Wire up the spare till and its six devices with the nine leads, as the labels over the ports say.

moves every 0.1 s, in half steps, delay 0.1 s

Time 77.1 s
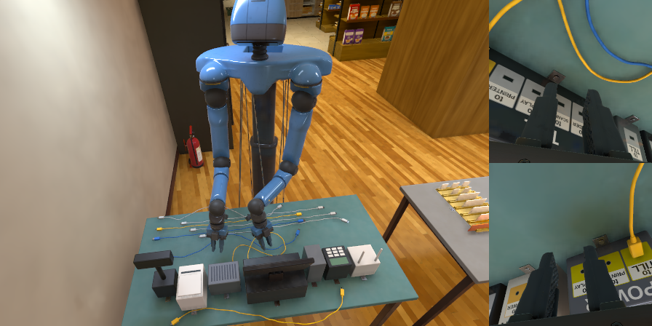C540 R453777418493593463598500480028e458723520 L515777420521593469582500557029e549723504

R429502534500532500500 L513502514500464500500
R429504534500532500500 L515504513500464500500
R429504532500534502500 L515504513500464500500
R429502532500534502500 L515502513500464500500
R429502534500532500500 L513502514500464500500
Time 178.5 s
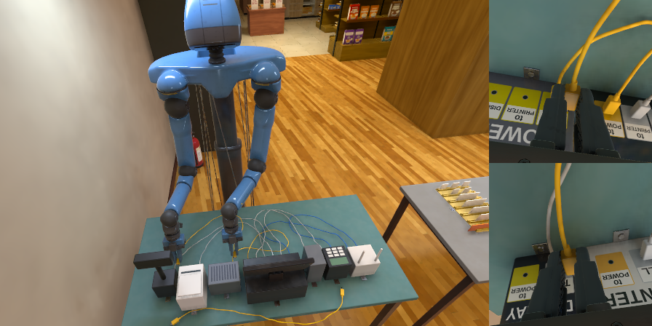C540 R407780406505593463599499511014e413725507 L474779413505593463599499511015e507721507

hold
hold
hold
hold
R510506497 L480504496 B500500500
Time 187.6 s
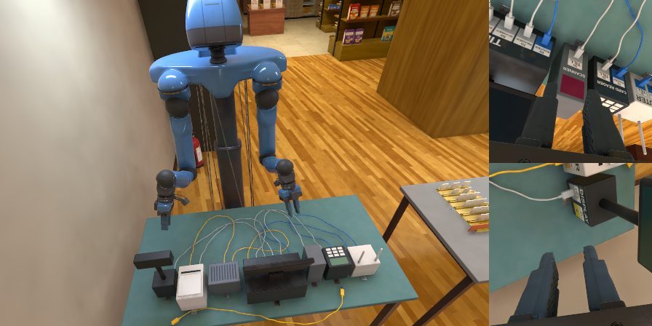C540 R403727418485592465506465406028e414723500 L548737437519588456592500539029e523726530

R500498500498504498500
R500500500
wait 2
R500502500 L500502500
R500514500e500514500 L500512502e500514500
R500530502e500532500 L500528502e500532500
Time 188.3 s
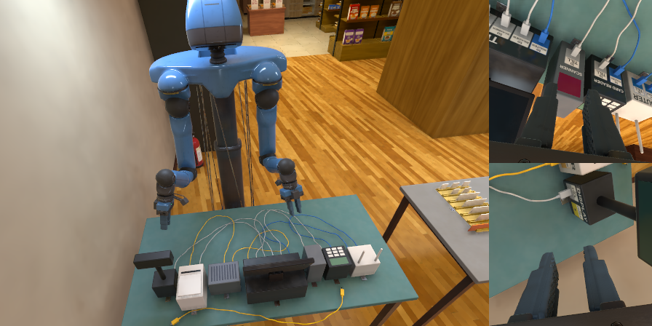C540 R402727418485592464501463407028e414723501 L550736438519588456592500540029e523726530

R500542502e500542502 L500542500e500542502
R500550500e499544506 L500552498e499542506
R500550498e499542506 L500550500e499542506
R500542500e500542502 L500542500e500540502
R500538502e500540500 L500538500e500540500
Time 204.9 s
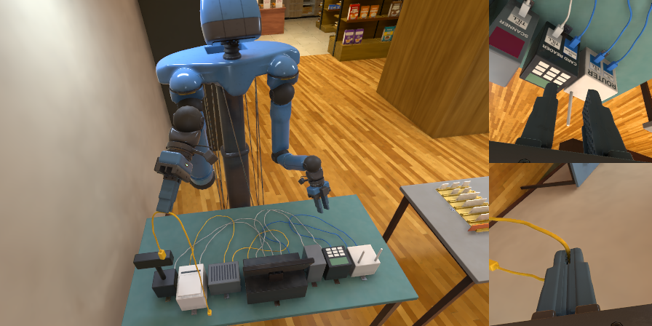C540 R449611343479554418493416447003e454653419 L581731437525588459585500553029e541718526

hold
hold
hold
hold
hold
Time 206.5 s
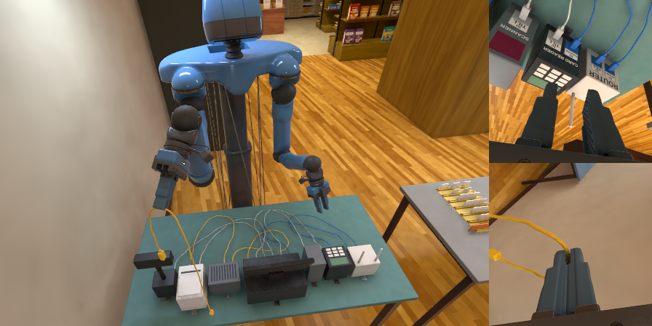C540 R445612348476554420490416446003e454653426 L581732438524588459587500550029e545718530

B474530471
B478526476
B485518483
B493509490
hold
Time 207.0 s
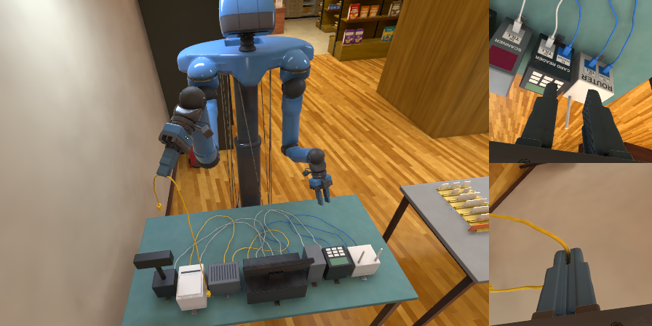C540 R441609373468553422486415449003e456653445 L585731448519588456591501541029e556718540

hold
hold
hold
hold
hold
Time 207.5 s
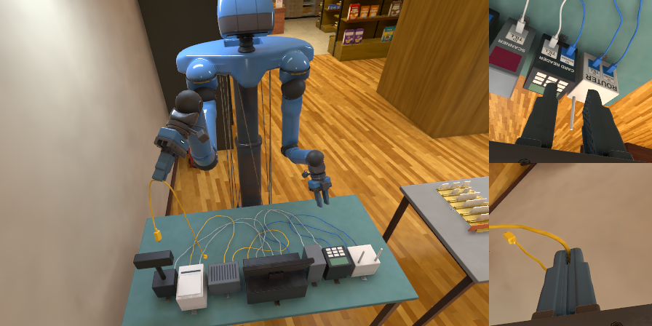C540 R438611370468554422485416448003e455653446 L583731445519588457592500540029e556718540

hold
hold
hold
hold
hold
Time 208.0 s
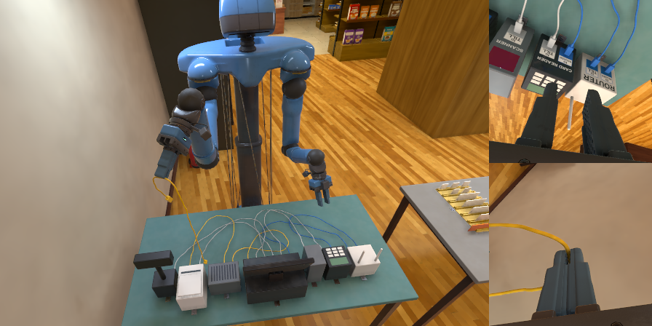C540 R440611372468554422485416448003e456653446 L584731446519588456592500540029e556718540

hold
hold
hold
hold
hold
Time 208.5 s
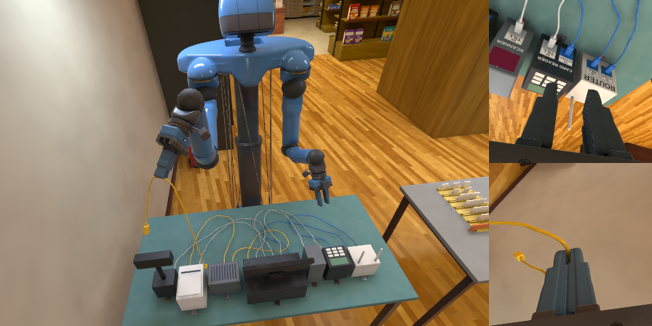C540 R439610372468554422485416448003e456653446 L584731446519588456592500540029e556718540

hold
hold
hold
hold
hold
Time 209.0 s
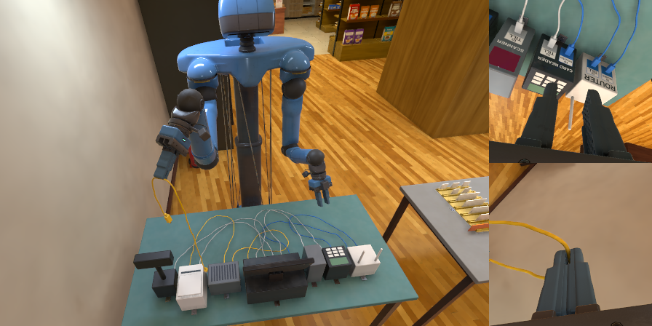C540 R439611371468554422485416448003e456653446 L584731446519588456592500540029e556718540

R500498504502500500500
R499500506504500502500
R499500506504500502500
R501500510506500505500
R501498512510500505500
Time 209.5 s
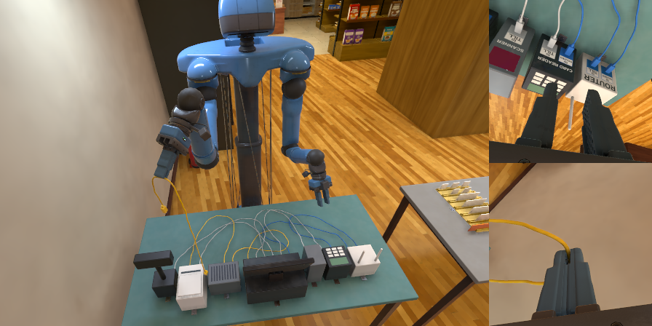C540 R439611372467555423486417446003e456653446 L584731446519588456592500540029e556718540

R500498514509500507500
R500498518509500509500
R498498520507500513500
R498498520504500517500
R497498524504502519500
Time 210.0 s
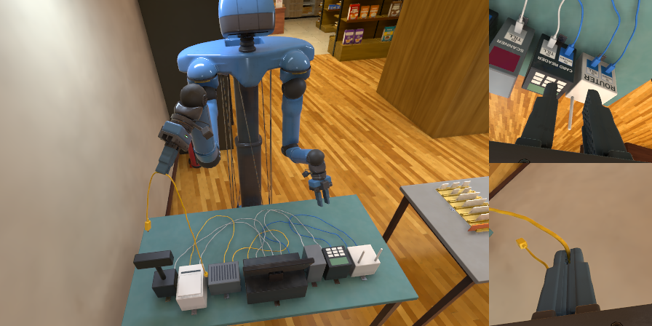C540 R439610377462558428493420440003e458652446 L584731446519588456592500540029e556718540

R497496526506502523500
R497496528509502525500
R497494532511504525500
R496496534515504528500
R496496534517504530500
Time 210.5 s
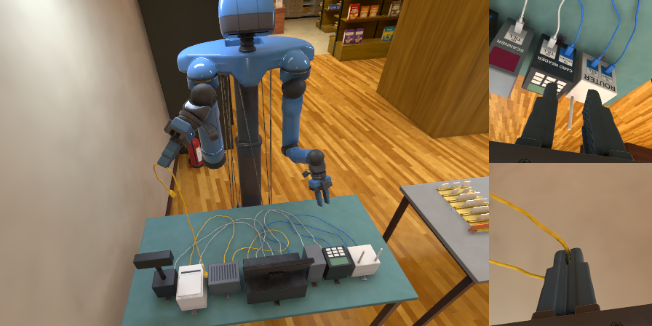C540 R438610384449553432509425435003e463654447 L584731446519588456592500540029e556718540

R496496536519506528500
R496496536521508528500
R496496536523508527500
R496496538525508527500
R498494538525508525500
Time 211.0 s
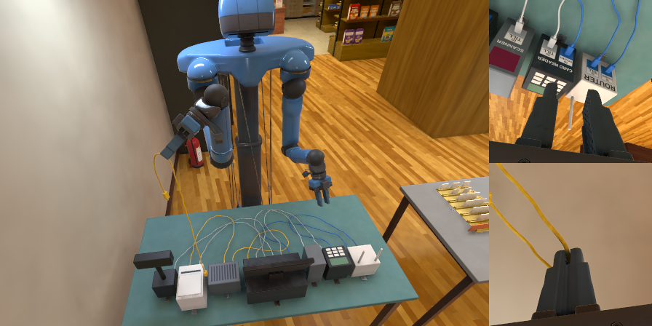C540 R437609393432549445523443421003e470656449 L584731446519588456592500540029e556718540

R498496538526510523500
R500496538526510521500
R502498538524508519500
R506502541522508516500
R509506543520508516500
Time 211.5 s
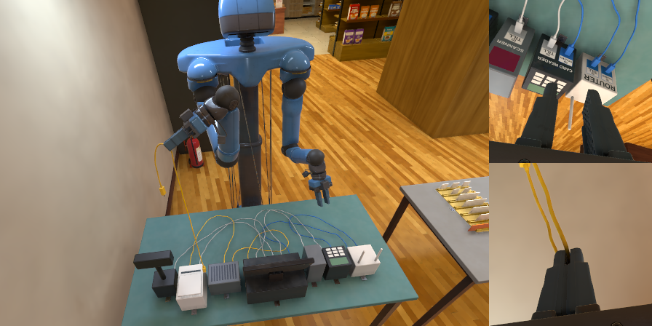C540 R437608404419544462526470408003e476657452 L584731446519588456592500540029e556718540

R513508544519508514500
R519510544517506514500
R523514545514504516500
R527516545510504519500
R531520546506502521500
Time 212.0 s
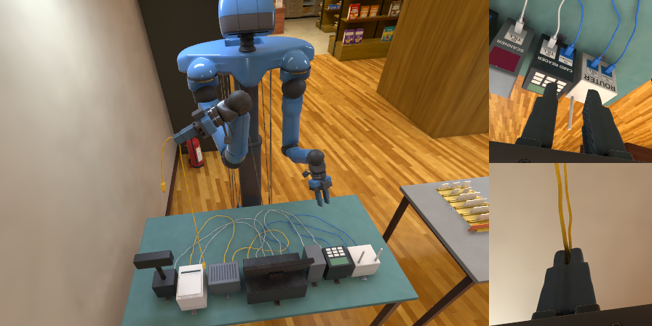C540 R441611416411537474524490403003e482664457 L584731446519588456592500540029e556718540

R535522548504502523500
R541526549502502520500
R545528549502502518500
R547532549500502518500
R549534550500502516500
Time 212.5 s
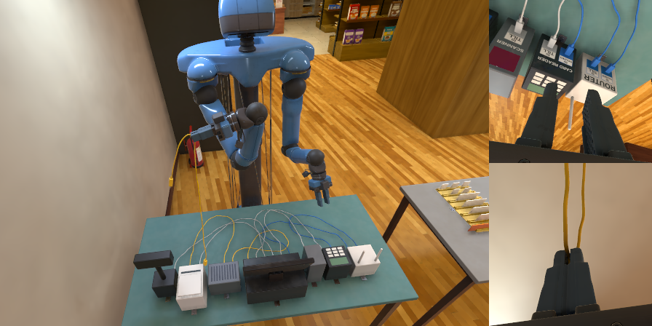C540 R452617429405520476524498403003e489679470 L584731446519588456592500540029e556718540

R551536548499500514500
R550536544499500512500
R546534539499502510500
R544532537499502508500
R539528532497500508500
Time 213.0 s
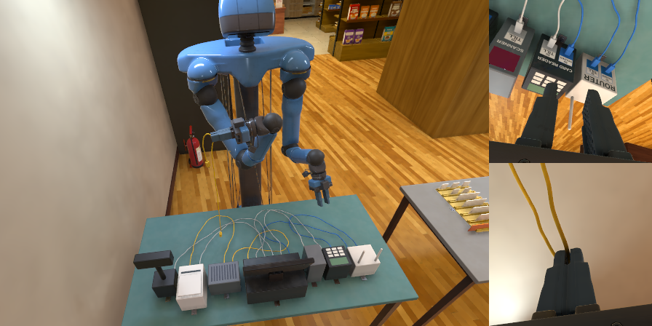C540 R464626440403507476524500403003e493691486 L584731446519588456592500540029e556718540

R535524528497500508500
R529522525499500506500
R526520523500500504500
R522516518500500504500
R519512514500500504500
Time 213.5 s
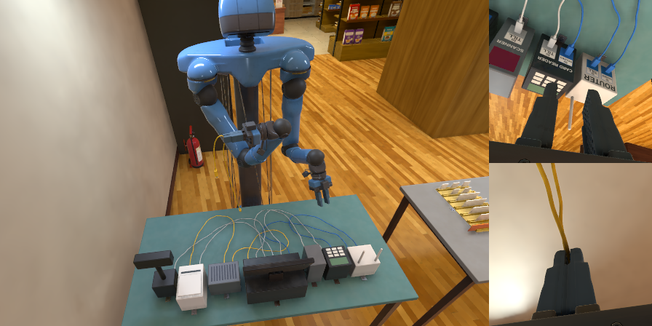C540 R475634449403500476524500403003e493696495 L584731446519588456592500540029e556718540

R513510511
R509508509500502502500
R506504505
R502502502
R494506501
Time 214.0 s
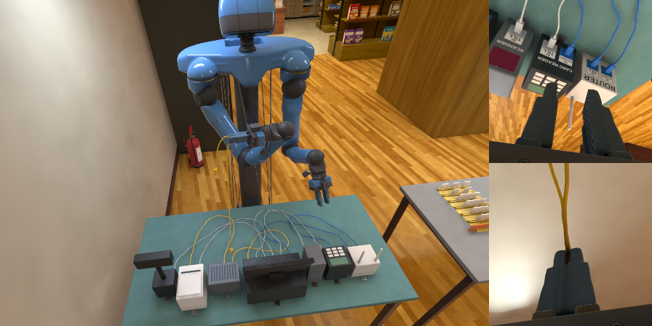C540 R479637452403497477523500403003e493698498 L584731446519588456592500540029e556718540

R486514499500500496500
R476524495501500494500
R466532494501500492500
R458540494503500490500
R451548493503500488500
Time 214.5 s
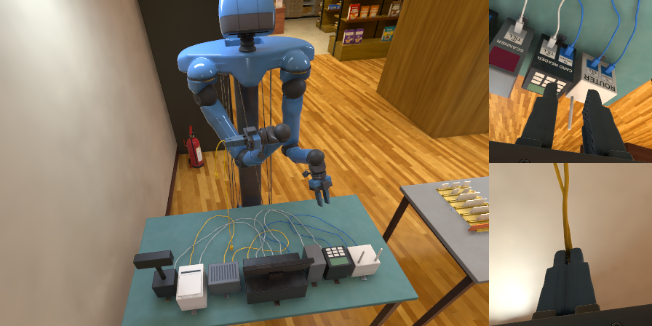C540 R474642451403501477523500403003e490701499 L584731446519588456592500540029e556718540

R443556492503500486500
R439562491504498484500
R435566489502498484500
R433566489501496486500
R433566489503496486500
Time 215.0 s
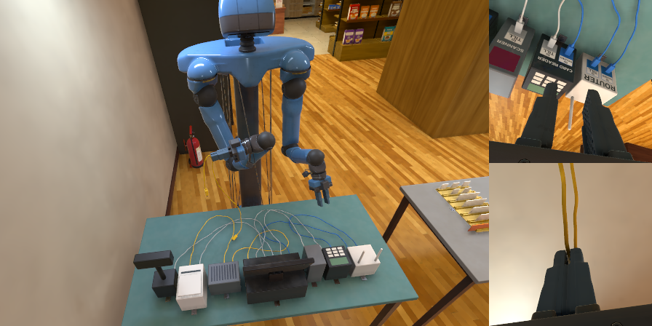C540 R460656449404513476524500403003e477708502 L584731446519588456592500540029e556718540

R435566489503498486500
R435566491504500484500
R435568491504500482500
R435568491504502480500
R435568491506504479500
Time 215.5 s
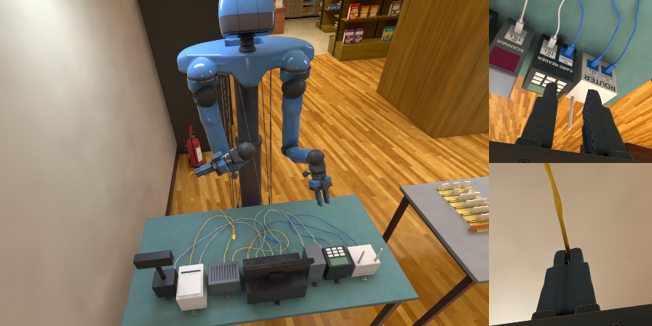C540 R439677446407529476525499403003e462714510 L584731446519588456592500540029e556718540

R433568491507508477500
R433566491505510476500
R436564493502512478500
R440558494500514478500
R446552494498514480500
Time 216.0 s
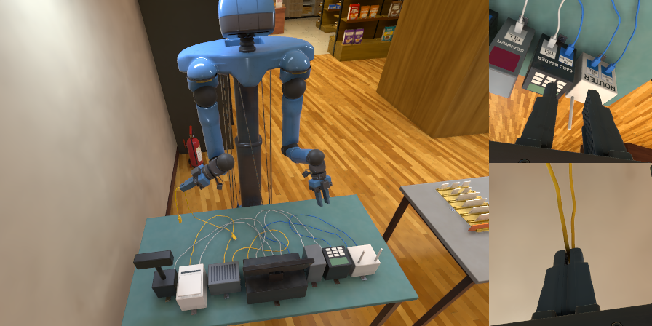C540 R421696443414549485517499401003e454716513 L584731446519588456592500540029e556718540

R454542495496514481500
R474522497
hold
R502498500500500500500
hold
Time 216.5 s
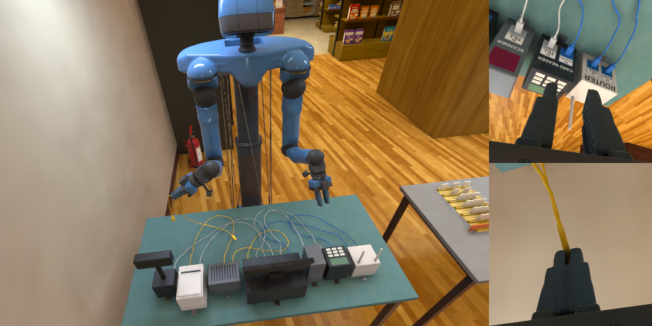C540 R411705442420559492507496400003e450716512 L584731446519588456592500540029e556718540

hold
hold
R480516498497508492500
R462534496494514483500
R456540495492516481500
